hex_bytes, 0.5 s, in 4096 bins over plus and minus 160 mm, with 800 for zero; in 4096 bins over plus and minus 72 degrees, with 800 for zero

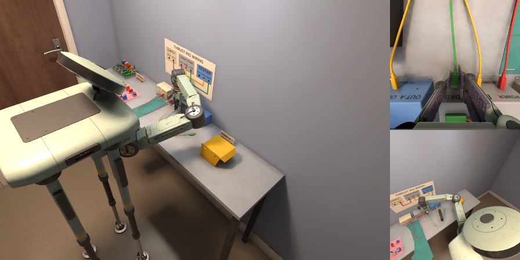R -63 993 1310, -1 100 0, -67 0 74, 15. Base. Camera 1044, 3 67 74, 100 -5 0

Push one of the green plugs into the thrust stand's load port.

7667FC802800800800FF4800800800
